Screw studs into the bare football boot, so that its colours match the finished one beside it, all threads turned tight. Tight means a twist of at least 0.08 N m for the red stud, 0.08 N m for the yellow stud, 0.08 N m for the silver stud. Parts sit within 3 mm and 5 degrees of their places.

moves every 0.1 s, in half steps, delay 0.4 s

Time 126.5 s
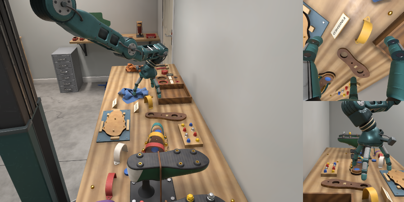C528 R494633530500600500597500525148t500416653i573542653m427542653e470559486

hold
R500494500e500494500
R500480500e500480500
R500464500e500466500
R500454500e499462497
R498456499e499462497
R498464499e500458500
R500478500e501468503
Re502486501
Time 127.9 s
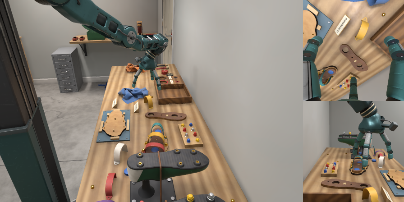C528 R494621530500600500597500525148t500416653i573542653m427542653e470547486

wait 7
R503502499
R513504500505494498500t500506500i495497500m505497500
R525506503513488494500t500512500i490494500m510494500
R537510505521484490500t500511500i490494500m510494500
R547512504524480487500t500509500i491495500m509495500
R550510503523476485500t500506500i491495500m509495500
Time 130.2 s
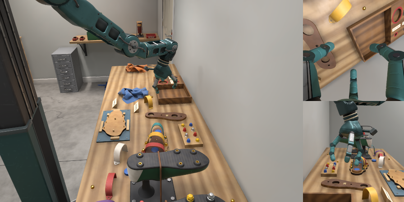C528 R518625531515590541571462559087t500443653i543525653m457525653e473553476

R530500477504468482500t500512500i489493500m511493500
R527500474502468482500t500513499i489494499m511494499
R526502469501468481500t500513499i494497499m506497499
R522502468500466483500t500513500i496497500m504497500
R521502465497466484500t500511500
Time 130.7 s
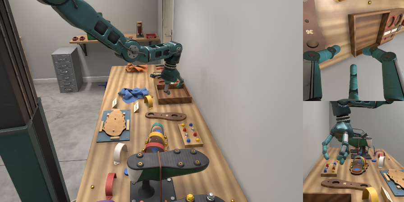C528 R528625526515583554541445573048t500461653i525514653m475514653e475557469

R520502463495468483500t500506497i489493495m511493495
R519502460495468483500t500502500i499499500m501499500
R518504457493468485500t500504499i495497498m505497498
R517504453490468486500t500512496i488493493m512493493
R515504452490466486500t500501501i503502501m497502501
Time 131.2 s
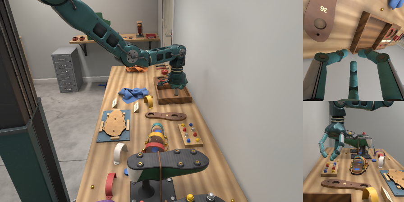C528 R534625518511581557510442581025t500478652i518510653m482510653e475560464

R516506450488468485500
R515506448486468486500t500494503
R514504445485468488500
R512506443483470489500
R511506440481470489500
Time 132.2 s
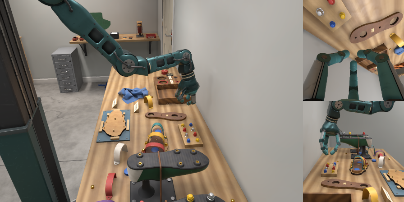C528 R542628490500591540448466578022t500480652i517510652m484510652e473566454

R510498431474474495500
R510496431474474495500
R508496433474474495500
R506496443478480496500
R505496457484486498500
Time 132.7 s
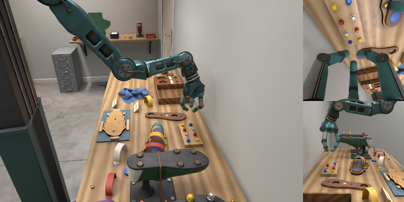C528 R546628469499598518425487565022t500480652i517510652m483510652e471569448

R502496477490492498500
R501498492
hold
hold
R505502487500492500500
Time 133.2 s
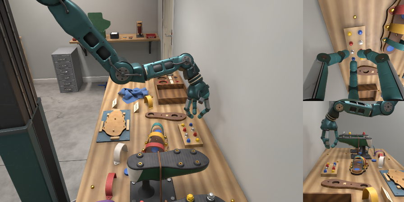C528 R547627455500600501415499552022t500480652i517510652m483510652e469570445

R511508474499484502500
R512526472501476503500
R509542480502468501500
R504554489501464498500
R502558494499464497500
R501558496500464500500
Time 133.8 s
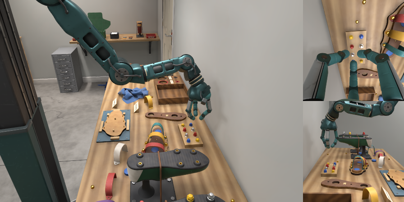C528 R549628452500600500412500547022t500480652i517510652m483510652e469570444

R503554497500468500500
R503544497501476498500
R501534496501486498500
R501518496
hold
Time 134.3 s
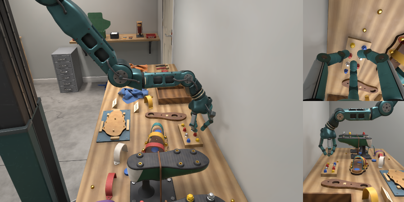C528 R550642449499600500401499516022t500480652i517510652m483510652e470571440

hold
hold
R499512502
R499524502
R501524503
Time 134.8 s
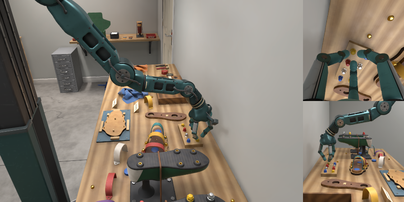C528 R551650448500600500400500504022t500480652i517510652m483510652e472570439

R502520501
R500514500
R498510499
R500504500
hold
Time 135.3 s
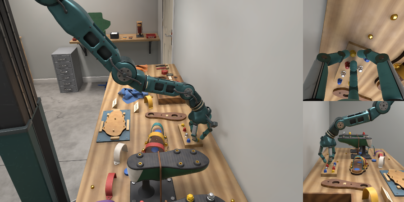C528 R551654449500600500400500504022t500480652i517510652m483510652e475567440

hold
Rt500505500i496498500m504498500
hold
Rt500505500i496498500m504498500
Rt500505500i496498500m504498500
Rt500502499i497498499m503498499
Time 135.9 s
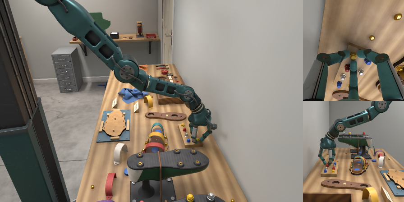C528 R551656449500600500400500504022t500481652i517510652m483510652e476567440

Rt500505497i493496496m507496496
Rt500506496i492495495m508495495
hold
Rm507496496
hold
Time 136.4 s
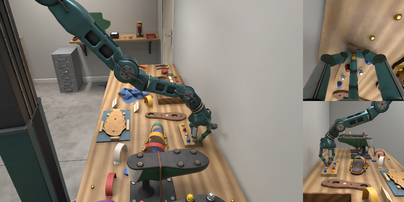C528 R551656449500600500400500504014t500485653i513508653m487508653e476567440

hold
R500486500
R500470500500502500500
R497452497500512500500
R493436489500522500500
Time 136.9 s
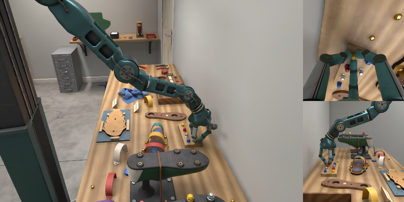C528 R551656449500600500400500504012t500486652i513507652m488507652e476567440

R481428470500528500500
R472428447500532500500
R464430434502536501500
R462432429499536502500
R462434429499536502500
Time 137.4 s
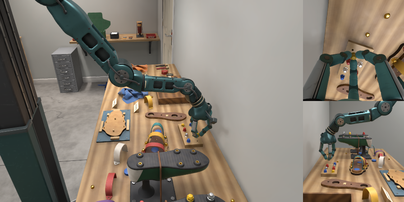C528 R550646448500600500401500513012t500486652i513507652m487507652e470571439

R462434429499536502500
R462436429499536502500
R461438426499536502500
R459446421499534502500
R456458416499534502500
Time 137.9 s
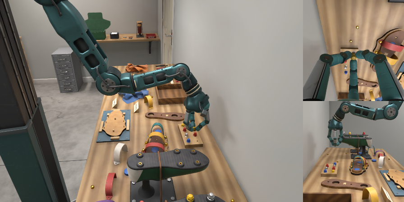C528 R541627431501600500410500544012t500486652i513507652m487507652e459577434

R453476413499536502500
R453490413499534502500
R457498420499526502500
R464504434499518502500
R477514458497510501500
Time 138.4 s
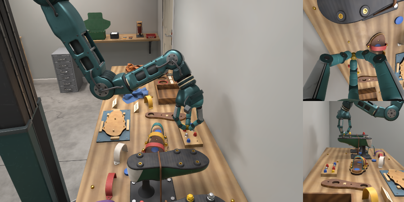C528 R530611410501600501429500571012t500486652i513507652m487507652e456578428

R489518479
R496512494
R500504500
hold
hold
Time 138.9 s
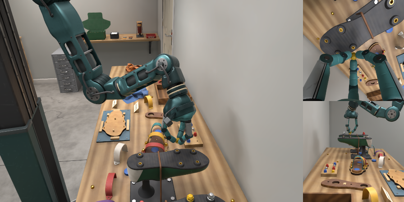C528 R520611391500600501446499584012t500486652i513507652m487507652e452579423

R503508499
R505518498
R503520499
R502516501501500498500
R500512500
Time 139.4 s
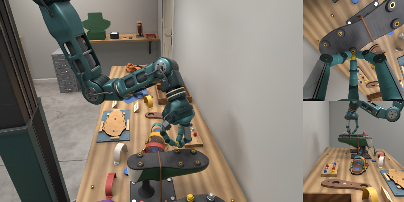C528 R519613390500600500446500584012t500486652i513507652m487507652e451580423

R498510499500506500500
R500506500500534500500
R500502500500566500500t500502499i493495496
R500502500500580500500
R503502499500584500500t500503499
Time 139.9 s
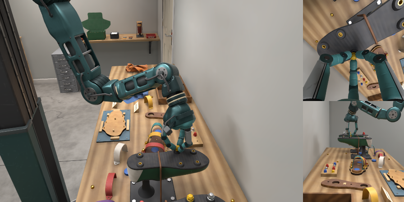C528 R520618390500600500447500585011t500487651i512507652m488507652e450580424

R503502499502584501500
R500500500500578500500
R501496498499548502500
R503494499501518503500
hold
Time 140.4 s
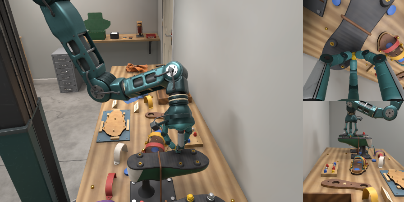C528 R520618390501600500500500600011t500487651i512507652m488507651e457577423

R500496500t500502499m505497498
Ri495497497m502499499
Rt500502499i497498499m502499499
Rt500503499i496498498m503498498
Rt500501500i499499500m501500500
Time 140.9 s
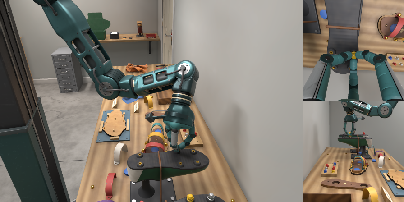C528 R520617390500600500537500593006t500488651i511506651m491505650e464574422

Rt500496501i503502501m496502501
Rt500493502i506503502m493504502
Rt500493502i507504503m493504503
Rt500496501i505503502m496502502
R500500500500496500500i502501501
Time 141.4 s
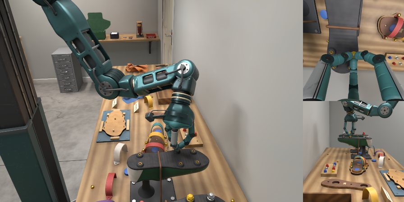C528 R520617390500600500537500593006t500488651i510506650m491505650e464574422

R500498500500482500500
R500498500500466500500
R500500500500460500500
R500500500498462499500
R500500500499476497500
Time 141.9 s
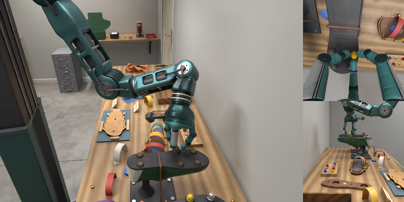C528 R520617390500600500534500594020t500482653i516509653m484509653e464574422

hold
hold
R521504508
R532506516
R499504519
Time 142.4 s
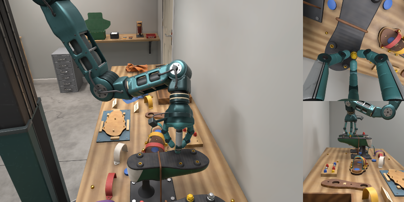C528 R520617390501600500506500600020t500482653i516509653m484509653e459577423

R457502518i498499499
R454500509
R469504497t500505498
R493500466t500506498
R510500442
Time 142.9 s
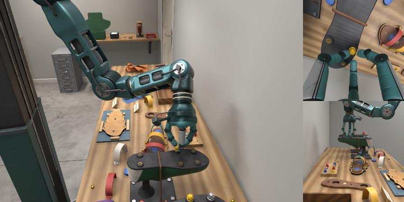C528 R522618393502600499506500600022t500480653i517510653m484509653e461576424

R526500465499500502500t500501500
R532502505m507496497
R538500531t500499500m503498498
R534498536m501500499
R497498533
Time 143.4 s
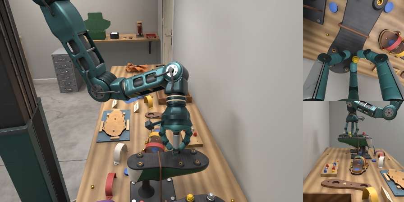C528 R519618387500600500506500600021t500482652i516509653m482511654e459576422

R455500524i493496497
R452502508i498499499
R466506494t500505499
R490506464t500506498
R508502443t500504499
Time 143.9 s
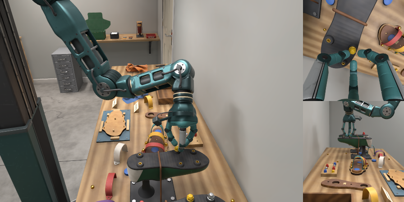C528 R521617393501600499506501600023t500477654i516509652m484509652e459577424

R524500468t500501500
R533502508t500499500m507496498
R538500529
R534498534m501499500
R495498530
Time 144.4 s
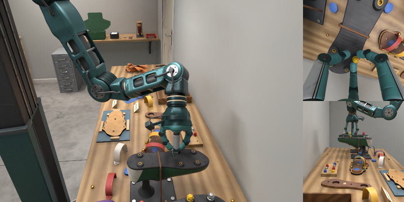C528 R518618387500600500506500600022t500483652i515509652m479512654e457577422

R453500523i494496498
R452502508i498499499
R466506494t500505499
R492504463t500507498i501500500
R510500442t500504499
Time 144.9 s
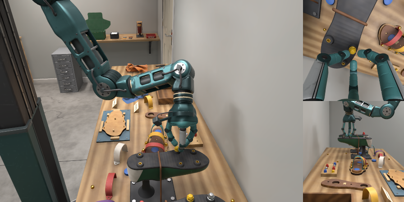C528 R521617393501600499506501600023t500477653i516509652m485509652e458577424

R525500467t500501500
R533502508t500499500m507496497
R538500529
R534498534i498499500m501500500
R495498532i493496498
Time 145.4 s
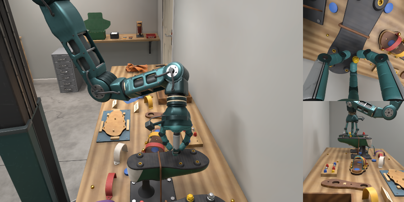C528 R519618387500600500506500600021t500483652i515509652m482511653e459576422

R455500524i493496498
R452500508i498499499
R466506494
R490506464t500506499
R508502443
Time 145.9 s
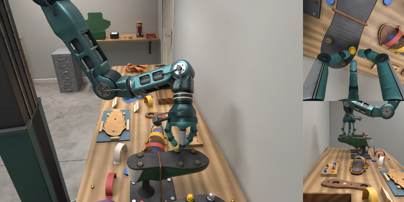C528 R522618393501600499506501600022t500480653i517510653m484509652e461576424

R525500467t500501500
R533502508t500499500m507496497
R538500529
R534496534
R495496530
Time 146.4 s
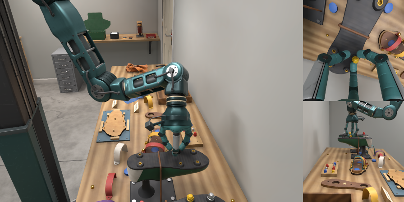C528 R519618387500600500506500600021t500483652i515509652m481511654e459577422

R455500524i494496498
R452502508i498499499m500500501
R466506494t500505499
R492506469i501500500
R508502448t500503499
